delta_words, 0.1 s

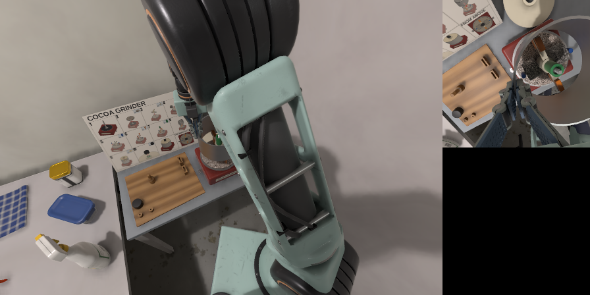R -92 515 444, 3 100 0, 98 -3 19, 3. Base. Camera 769, 0 81 59, 100 0 0

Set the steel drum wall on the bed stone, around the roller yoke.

R down 32 tipaway 0 close 3 B500500500
